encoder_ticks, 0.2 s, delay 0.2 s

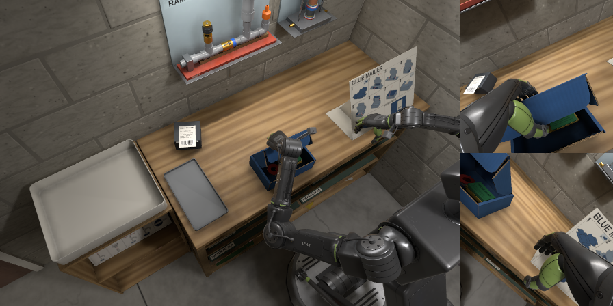R joints 40 64 -43 132 50 -79 47, 410 -240 920, -5 -1 -100, 98 17 -5, 62, tips 15 8 124, 21 85 125, 4 85 125, -13 86 122, -27 88 109. L joints 44 24 -33 102 38 -87 45, 542 97 933, -7 -31 -95, -100 4 6, 69, tips 14 -4 124, 21 -88 125, 4 -90 125, -12 -91 122, -28 -90 109. Torso joints 409. Base. Camera 103 640 1990, 43 -28 -86, -53 -85 0
2504,2781,1557,3548,2621,1144,2585,62,15,8,124,21,85,125,4,85,125,-13,86,122,-27,88,109,2550,2321,1673,3214,2481,1053,2562,69,14,-4,124,21,-88,125,4,-90,125,-12,-91,122,-28,-90,109,409,0,0,2048

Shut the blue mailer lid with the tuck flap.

2506,2778,1556,3544,2621,1143,2583,62,15,8,124,21,86,125,4,85,125,-13,86,122,-27,88,109,2398,2369,1660,3318,2359,1202,2580,62,15,-7,125,21,-89,126,4,-89,125,-13,-91,121,-28,-89,109,409,0,0,2048
